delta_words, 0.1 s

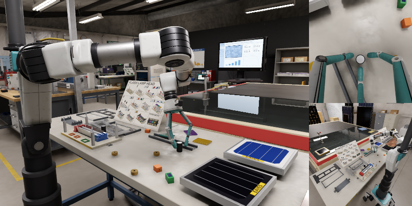R 100 346 874, 13 93 -35, -98 18 11, 43, tips 0 -28 199, 24 14 199, -24 14 199. Base. Camera 374, 0 18 98, 100 2 0

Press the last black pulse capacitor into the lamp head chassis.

R right 2 up 3 near 4 tipaway 14 tipleft 5 open 1t500500500i500500500m500500500 B500500500
